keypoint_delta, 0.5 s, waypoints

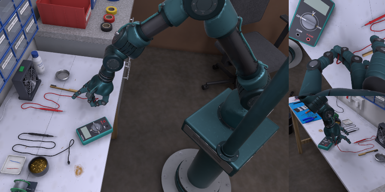R -134 821 618, -32 94 -10, -86 -25 45, 0, tips 0 -8 145, 35 78 145, 12 0 147, -12 3 147, -35 78 145. Camera 1654, 7 77 63, 100 -9 0

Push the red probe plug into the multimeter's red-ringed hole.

R569507460416459491424449495t500513494i500499500m500492496r500489495l500500500
